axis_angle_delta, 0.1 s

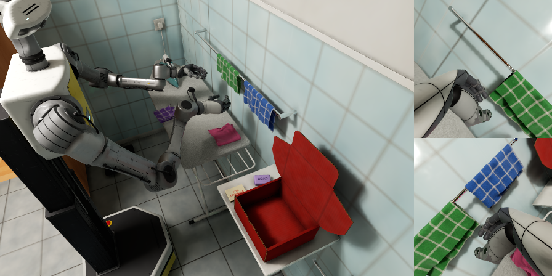R 726 92 228, 66 71 -24, 70 -70 -12, 26, tips 15 30 134, 25 71 135, 7 71 135, -11 72 131. L 714 311 239, 63 -74 -23, -75 -66 8, 26, tips 15 -29 134, 25 -72 136, 7 -72 135, -11 -73 131. Base. Camera 283 -881 999, 24 67 -70, 92 -39 -6

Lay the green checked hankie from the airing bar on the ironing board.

right position: 1.1 -0.5 0.2; rotation: 0.70 0.01 -0.71 4.2; gripper: 2.6; thumb: 0.0 0.0 0.0
left position: 1.6 -2.3 -0.1; rotation: -0.70 0.32 0.64 5.5; gripper: 2.6; thumb: 0.0 0.0 0.0; index: 0.0 0.0 0.0; ring: 0.0 0.0 0.0
base: 0.0 0.0 0.0
